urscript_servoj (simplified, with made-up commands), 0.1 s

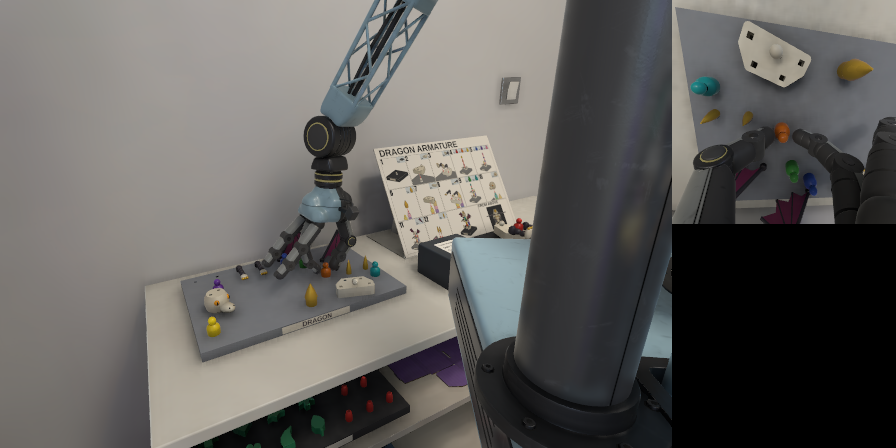R joints -23 45 27 108 -24 33 -68, 499 458 51, -7 7 -99, -65 75 10, 23, tips 0 -24 176, 30 121 160, 0 22 178, -30 124 157. Torso joints 515. Camera -233 291 409, 93 17 -34, 17 -98 -4
servoj([-0.4021, 0.7802, 0.4668, 1.8882, -0.4169, 0.5704, -1.1804])
rq_move(217)
set_thumb([0.000, -0.024, 0.176])
set_index([0.030, 0.121, 0.160])
set_middle([0.000, 0.022, 0.178])
set_ring([-0.030, 0.124, 0.157])
set_torso([0.515])

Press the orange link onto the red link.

servoj([-0.4043, 0.7831, 0.4642, 1.8876, -0.4191, 0.5665, -1.1789])
rq_move(230)
set_thumb([0.000, -0.020, 0.176])
set_index([0.030, 0.124, 0.157])
set_middle([0.000, 0.017, 0.178])
set_ring([-0.030, 0.124, 0.158])
